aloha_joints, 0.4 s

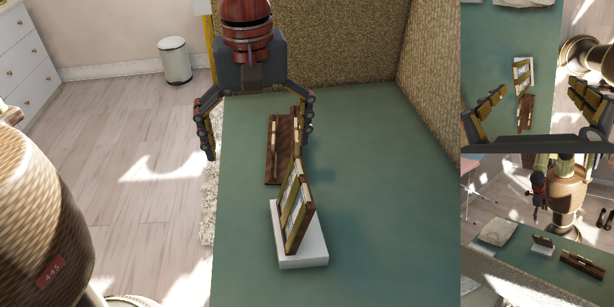R joints -24 12 33 92 0 44 -90, 532 230 286, -1 0 -100, -91 -42 1, 132. Torso joints 299. Camera 691 -162 632, -36 68 -64, 92 37 -12
[-0.427, 0.207, 0.569, 1.602, 0.003, 0.764, -1.576, 1.00, 0.299]

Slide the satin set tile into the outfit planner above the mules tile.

done
